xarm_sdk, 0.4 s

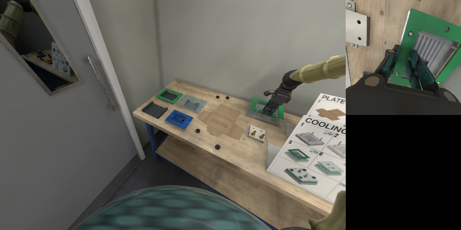R 720 -606 84, 0 0 -100, 86 -51 0, 28. Base. Camera 133 2 596, 72 3 -70, 4 -100 0
arm.set_servo_cartesian([720.1, -605.5, 83.7, -179.8, -0.2, 59.3])
arm.set_gripper_position(209)
base.move(0.0, 0.0, 0.0)

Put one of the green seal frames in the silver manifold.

arm.set_servo_cartesian([719.5, -605.9, 73.5, -180.0, -0.3, 59.3])
arm.set_gripper_position(2)
